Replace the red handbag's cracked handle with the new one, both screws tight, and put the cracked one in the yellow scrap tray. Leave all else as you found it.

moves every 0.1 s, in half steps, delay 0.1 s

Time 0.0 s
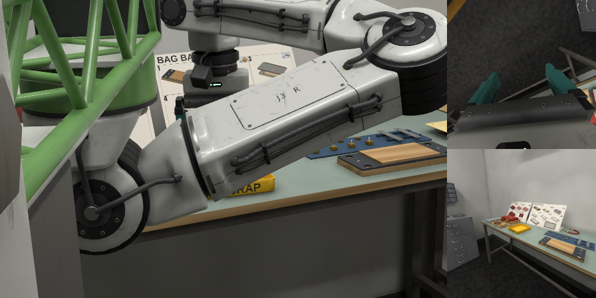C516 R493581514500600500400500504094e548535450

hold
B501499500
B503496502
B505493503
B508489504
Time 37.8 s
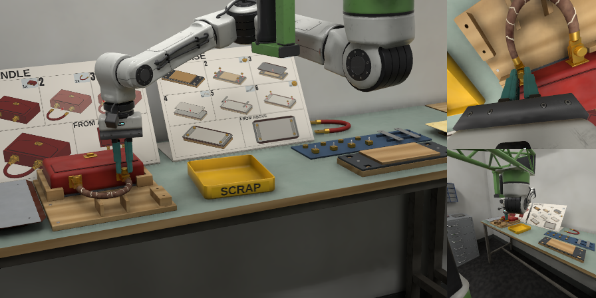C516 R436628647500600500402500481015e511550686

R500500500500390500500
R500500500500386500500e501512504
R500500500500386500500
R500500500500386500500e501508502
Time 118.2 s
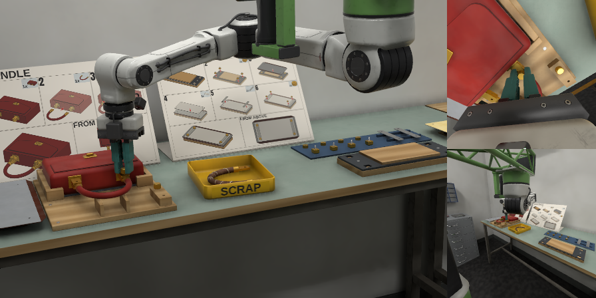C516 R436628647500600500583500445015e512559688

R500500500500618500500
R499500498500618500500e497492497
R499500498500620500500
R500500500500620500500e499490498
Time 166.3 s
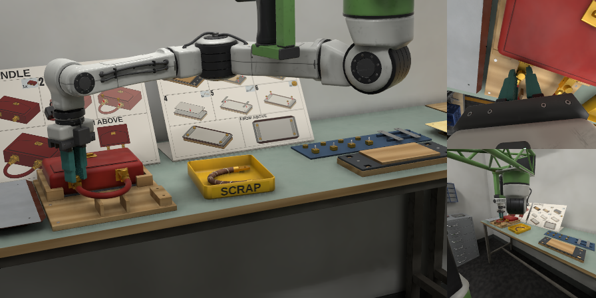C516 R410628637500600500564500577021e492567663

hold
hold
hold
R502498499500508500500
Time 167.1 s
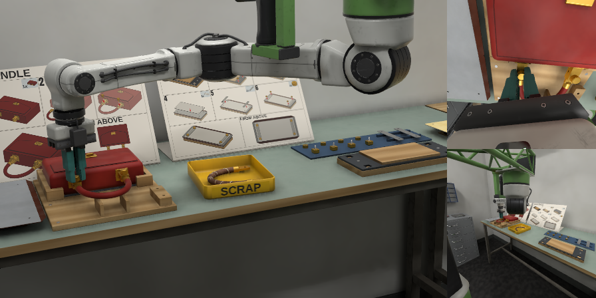C516 R410628637500600500591500542015e493567663

R500500500500616500500e497496499
R500500500500616500500
R500500500500616500500
R500500500500616500500e500498500
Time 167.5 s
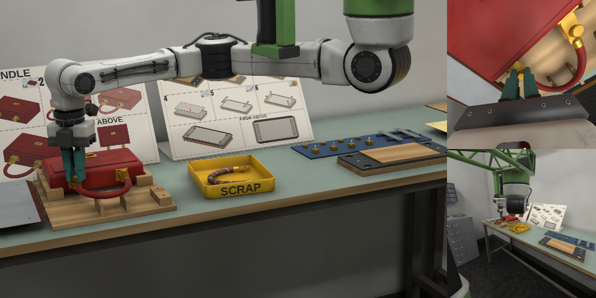C516 R410628637500600500591500458015e493568664

R500500500500616500500
R500500500500616500500
R500500500500616500500e500498500
R500500500500616500500
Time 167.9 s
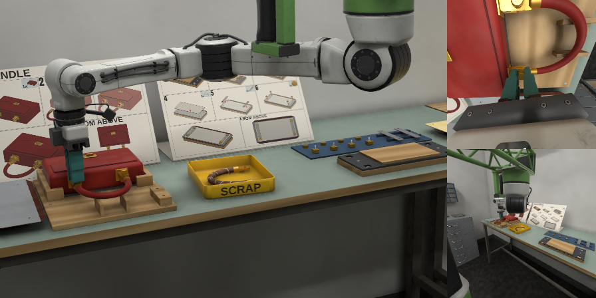C516 R410628637500600500527500404015e493567664

R500500500500616500500
R500500500500616500500e500498500
R500500500500616500500
R500500500500616500500
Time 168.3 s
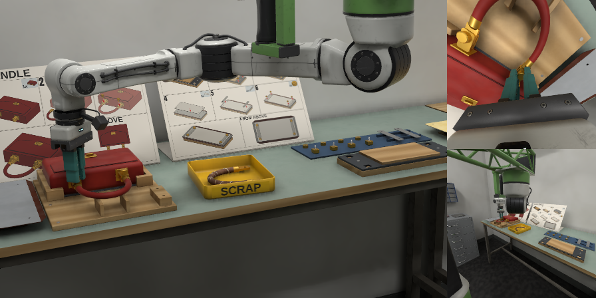C516 R410628637500600500445500417015e493567663

R500500500500616500500e499504498
R500500500500616500500
R500500500500616500500e503498501
R500500500500616500500
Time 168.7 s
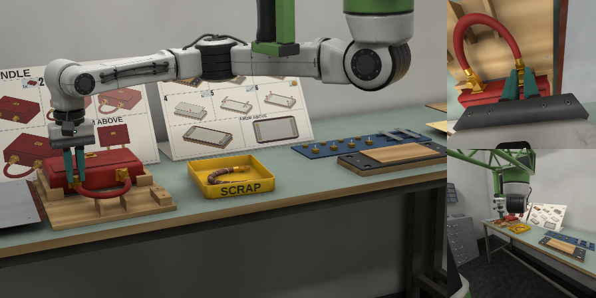C516 R410628637500600500401500488015e492568663

R500500500500616500500e503500501
R500500500500608500510
R500500500500568500506
hold
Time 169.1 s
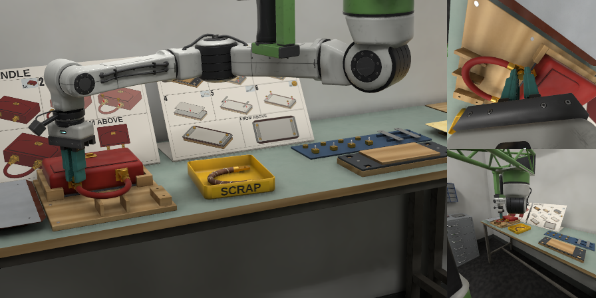C516 R410629637500600500422500563015e492568663

R500500500500504500500
hold
hold
R500498500500492500500
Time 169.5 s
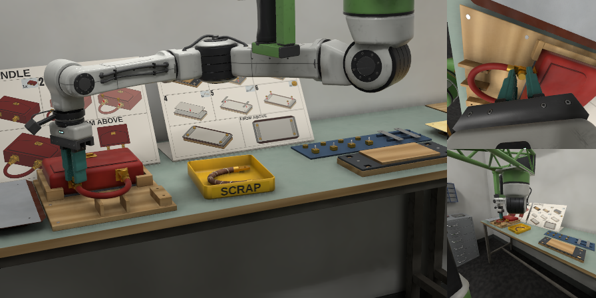C516 R410629637500600500425500567020e492568663

R500494500500452500500e503492501
R500488500501408502500
R500490500501388502500e501492504
R502498499500384500500e498496501
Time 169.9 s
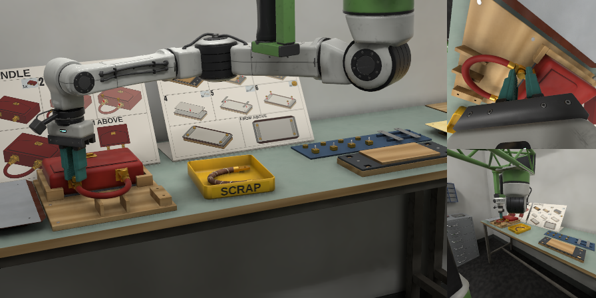C516 R410627637500600500401500517021e493567663

R500498500499384498500
R500498500500384500500e500500500
R500500500500384500500
R501500502500384500500e497496499
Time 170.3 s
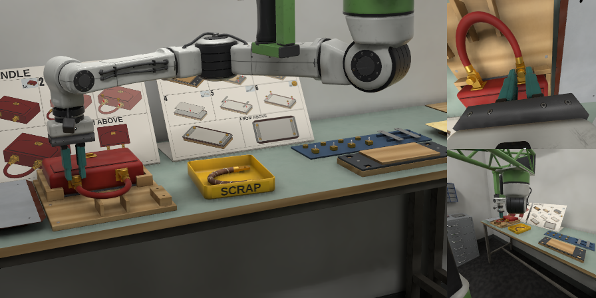C516 R410627637500600500417500444021e492567663

R500500500500384500500
R502498499500384500500
R502500499500384500500e501500502
R500500500500386500500
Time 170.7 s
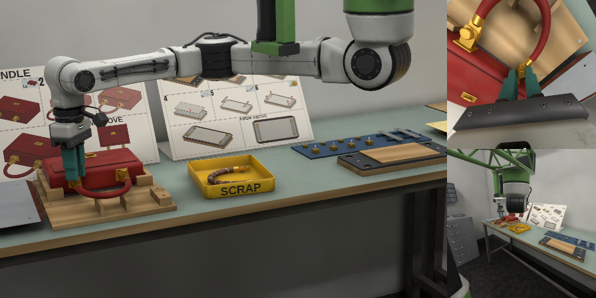C516 R410627637500600500499500400021e493567664

R500498500500386500500e500494500
R500500500500384500500
R500498500500384500500
R500498500500384500500e503496501
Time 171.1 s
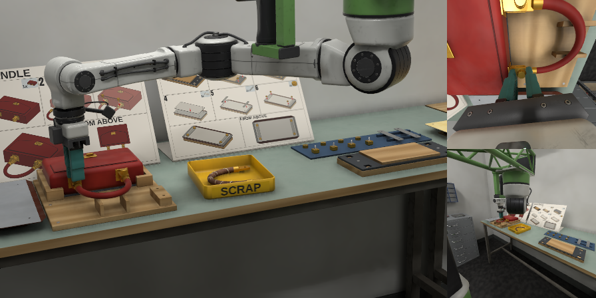C516 R410627638500600500568500426021e493567663

R500500500500384500500
R500498500500384500500
R501500497500384500500e503498501
R500500500501384502500
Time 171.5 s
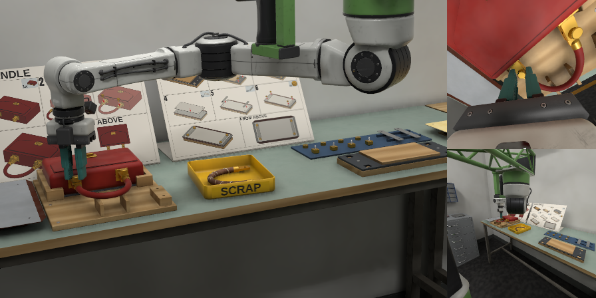C516 R410627637500600500600500504021e492567663

R500504500501384502500
R500510500500392500500e503502501
R500506500500432500500
R500500500500476500500
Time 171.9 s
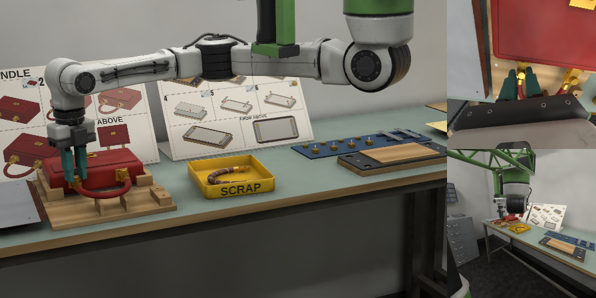C516 R410629637500600500567500574021e492567663

hold
hold
R500500500500500500480
hold
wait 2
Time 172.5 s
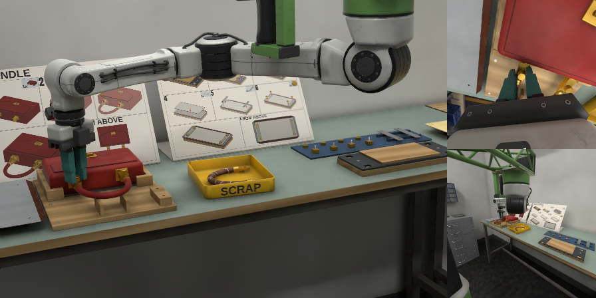C516 R410629637500600500563500577017e492567663

hold
hold
R500498500500508500500
R500498500500548500500
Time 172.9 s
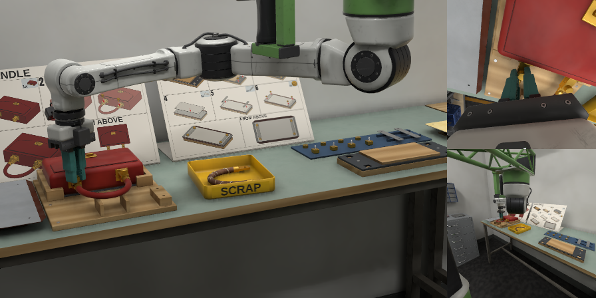C516 R410629637500600500564500577014e492567663

R500498500500592500500
R500498500500612500500e500498500
R500498500500614500500
R500498500500614500500e500500500
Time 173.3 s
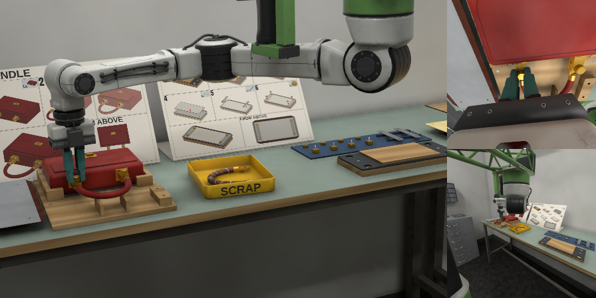C516 R410629637500600500598500521015e492567663

R500498500500616500500
R500498500500616500500e497496499
R500498500500616500500
R500498500500616500500
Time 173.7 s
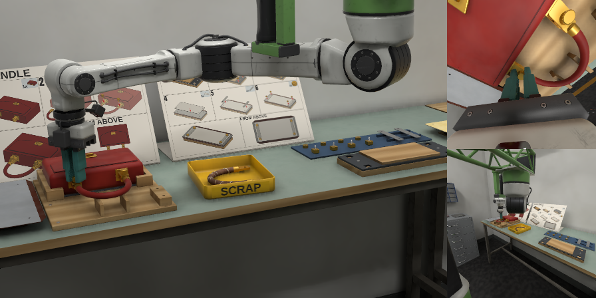C516 R410629637500600500573500431015e493567663

R500498500500616500500e500498500
R500498500500614500500
R500498500500614500500
R500498500500616500500e500496500
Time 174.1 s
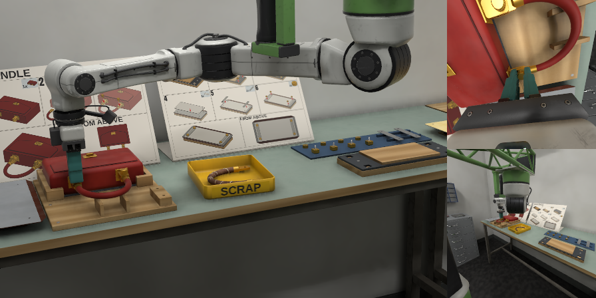C516 R410629637500600500507500400015e493568663

R500498500500616500500
R500498500500616500500
R500498500500616500500e503502501
R500498500500616500500
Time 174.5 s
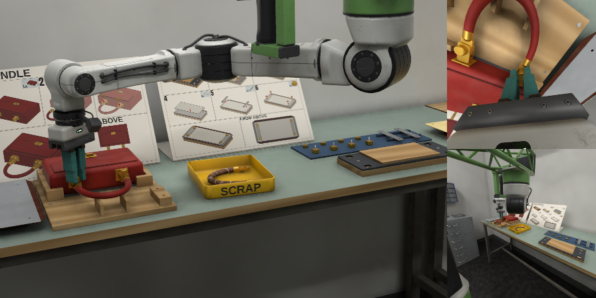C516 R410629637500600500421500438015e492568663

R500498500500616500500e503498501
R500498500500616500500
R500498500500616500500
R500498500500616500500e500502500
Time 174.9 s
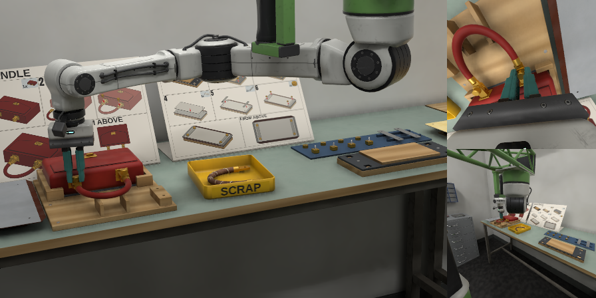C516 R410629637500600500400500508015e492569663

R500498500500608500500
R500498500500570500500
hold
hold
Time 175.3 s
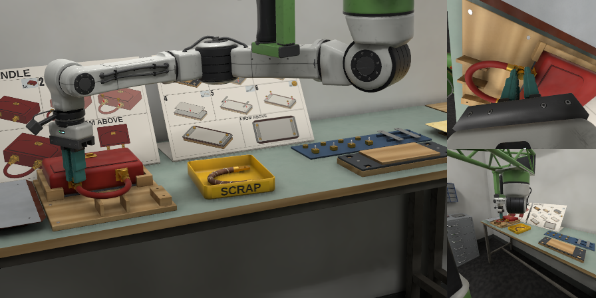C516 R410629637500600500424500564014e493569663

R500498500500502500500
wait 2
R500498500500502500510
R500498500500502500508
hold
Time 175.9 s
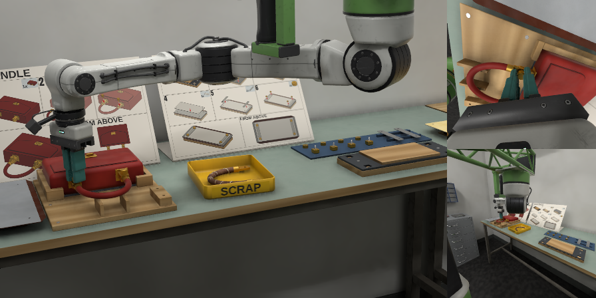C516 R410629637500600500424500565018e493569663

R500498500500500500500
hold
R499488503e501486502
R501476502500496500500
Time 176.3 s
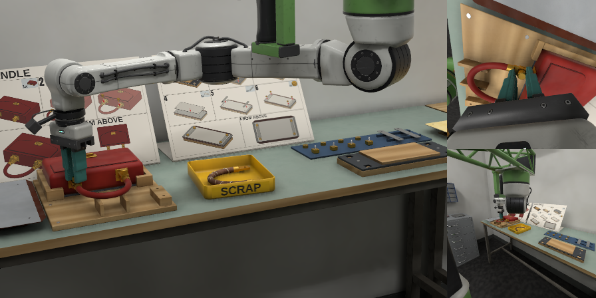C516 R410628637500600500424500566022e493568663

R506466504500484500500
R512470504500464500500
R522480507501436502500
R531490509500410500500e520492535
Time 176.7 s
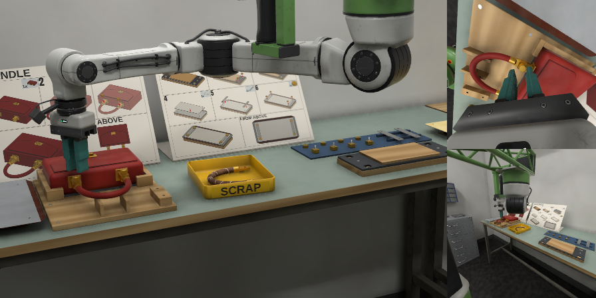C516 R413622638499600500410500543022e494565667

R536496514502396499500e523494538
R536498516500392500500e523498538
R538502515499390498500e527502537
R537500513499390498500e526500535
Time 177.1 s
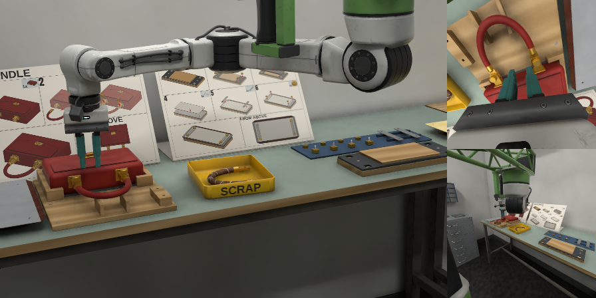C516 R422622642500600500410500456022e500565675

R539500513500390500500e526500535
R538500515500390500500e528500534
R537500513500388500500e527500530
R537500513500390500500e527500530
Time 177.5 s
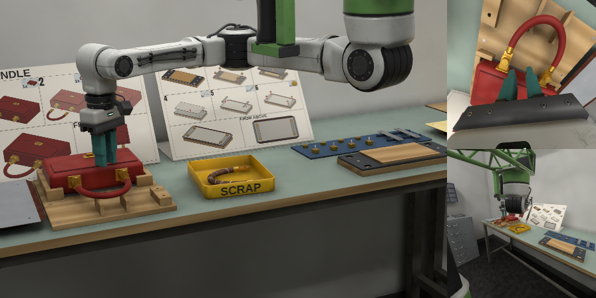C516 R429622645499600500462500407022e506565683

R536502514500396500500e525502527
R530506512501406497500e523506521
R522516507501432497500e513512512
R515524505500460500500e507514508
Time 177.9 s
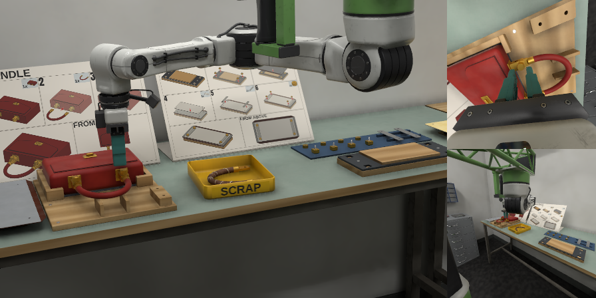C516 R436624647500600500531500405022e511566688

R508526503500480500500e509514507
R503524501e500512500
R499514498
hold
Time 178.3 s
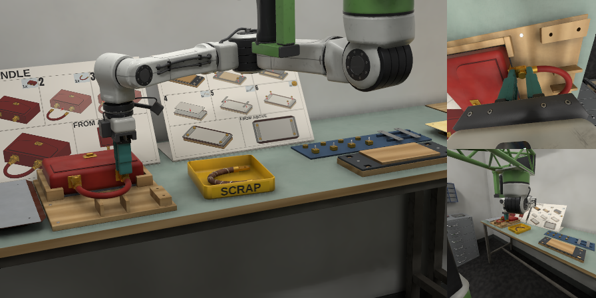C516 R436628647500600500536500407022e512568688

hold
hold
R500498500500500500478
hold
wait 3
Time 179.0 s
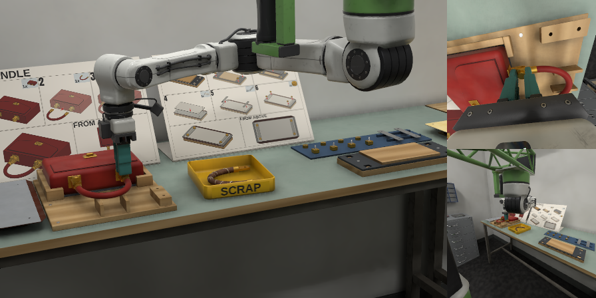C516 R436628647500600500536500407015e512568688

hold
R501500502500524500500
R501500502500566500500
R498500501501596502500e497502499
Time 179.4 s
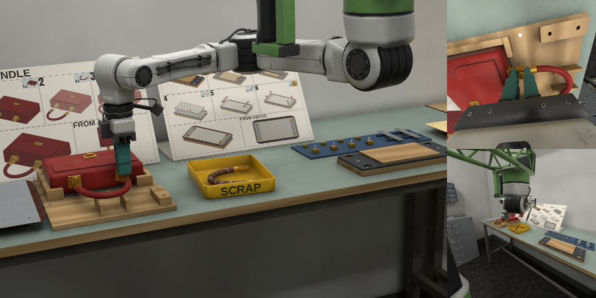C516 R436628647500600500516500401015e512569688

R498500501500606500500
R501500502500608500500e500504500
R501500502500608500500
R501500502500608500500e500504500
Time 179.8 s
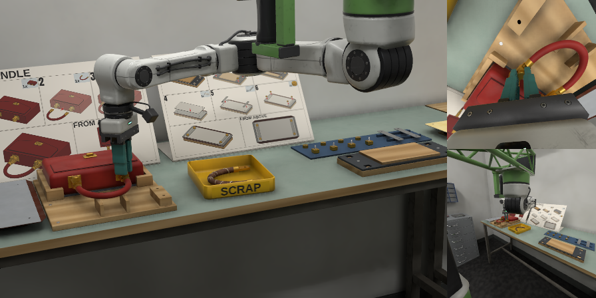C516 R436628647500600500441500419015e512570688

R501500502500606500500
R502500499500606500500e500504500
R502500499500606500500
R500500500500606500500e500502500
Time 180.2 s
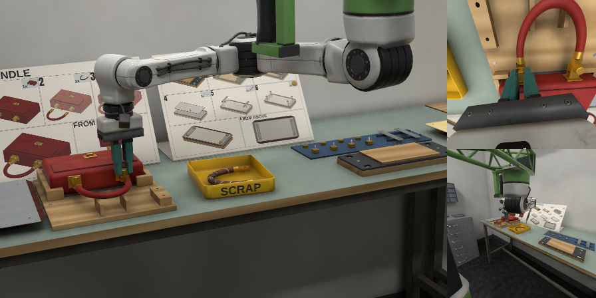C516 R436628647500600500403500475015e512571688

R500500500500606500500
R500500500500584500500
R499500498500542500500
hold
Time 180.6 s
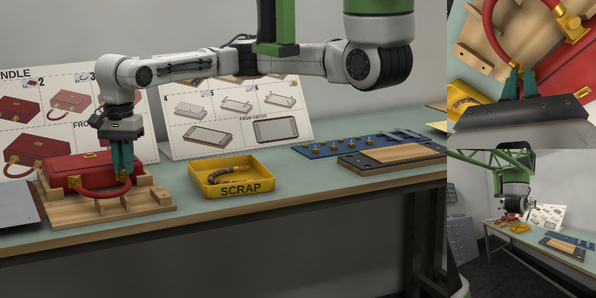C516 R436628647500600500408500538014e512572688

hold
R500500500500502500510
R500500500500502500508
R500500500500500500500
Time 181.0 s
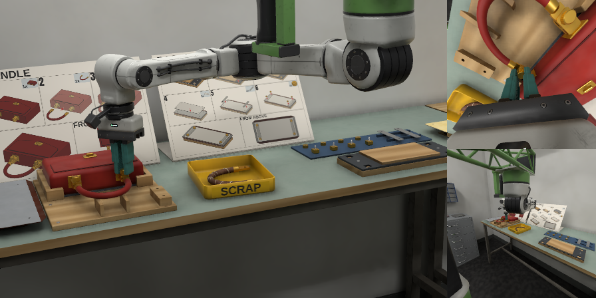C516 R436628647500600500409500541014e512572688

hold
R498496501
R498488501
R498476501e498478501
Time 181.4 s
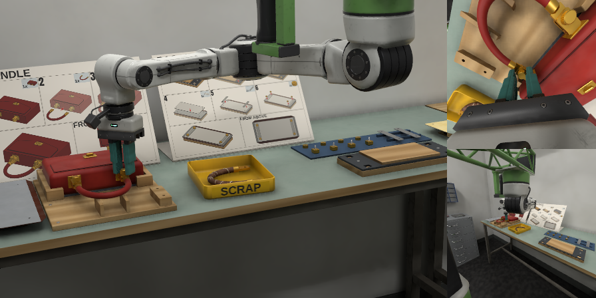C516 R436628647500600500409500541022e512572688

R500456500
R503442492500500500540
R510438475500500500540
R517442455500500500540
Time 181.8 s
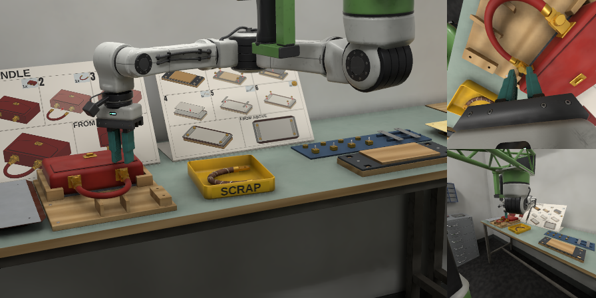C516 R437617645500600500409500541022e511565688

R524450439500500500540
R526458434500500500540e486474486
R523468444500500500540e486476486
R516476457500500500540e489476487
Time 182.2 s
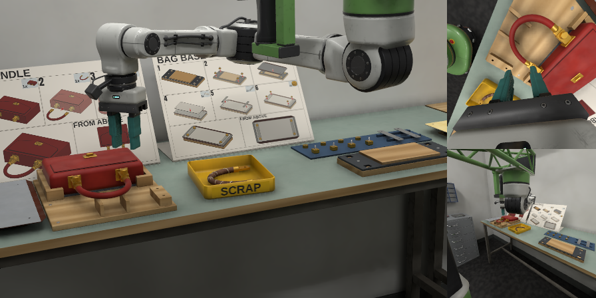C516 R442607632499600500409499541049e509560686

R514482464499500498540e493454488
R514482464499498498536e502398482
R516474457e510346466
R519470450e513338446
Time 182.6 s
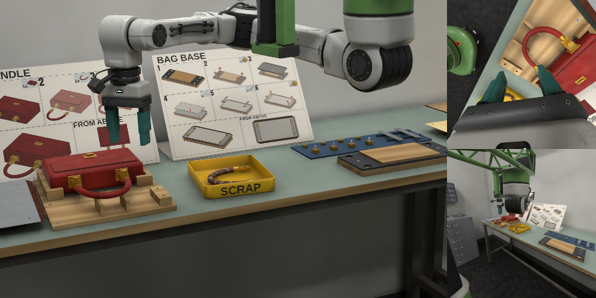C516 R445604625500600500408500540074e509540681

R517472455498502501500e512382448
R512480470e510432464
R507490484e505468481
Re502490493
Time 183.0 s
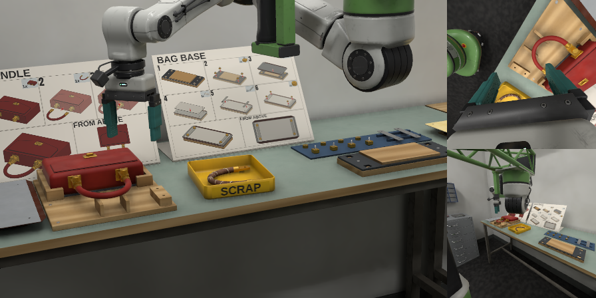C516 R448599617500600500409500541094e511522672

hold
hold
hold
hold
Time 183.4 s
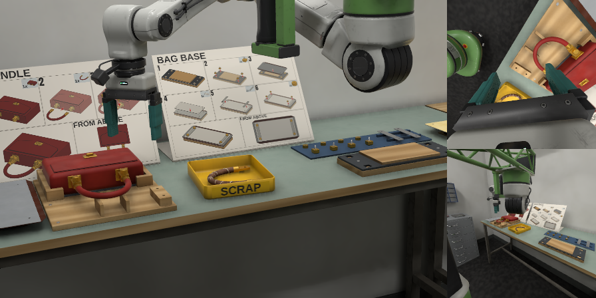C516 R448599617500600500409500541094e511522672

hold
hold
hold
hold
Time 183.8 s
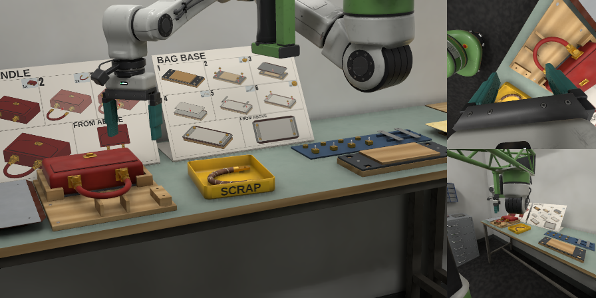C516 R448599617500600500409500541094e511522672

hold
hold
hold
hold
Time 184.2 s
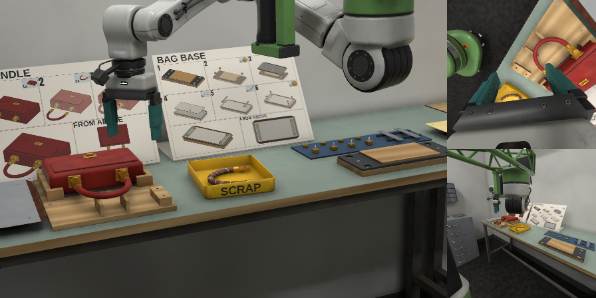C516 R448599617500600500409500541094e511522672

done
